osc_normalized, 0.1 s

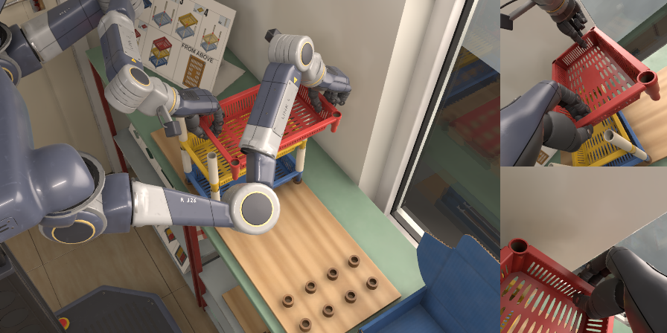R 665 -167 356, -1 0 -100, 100 -5 -1, 0, tips 15 35 124, 24 53 125, 5 49 123, -10 42 56, -22 42 51. L 409 -93 358, 15 -1 -99, -99 5 -15, 1, tips 15 -40 123, 23 -56 125, 7 -56 125, -10 -43 56, -22 -42 51. Base. Camera 37 -785 1215, 36 51 -78, 82 -57 0

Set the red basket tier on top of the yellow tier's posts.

[0.004, 0.145, 0.000, 0.000, 0.000, 0.000, 1.00, -0.006, 0.007, -0.005, 0.000, 0.000, 0.000, 0.000, 0.000, 0.000, 0.003, 0.009, -0.010, 0.000, 0.000, 0.000, 0.009, 0.145, 0.002, 0.000, 0.000, 0.000, 1.00, 0.000, 0.000, 0.000, 0.000, 0.000, 0.000, 0.000, 0.000, 0.000, 0.000, 0.000, 0.000, 0.000, 0.000, 0.000, 0.000, 0.000, 0.000]
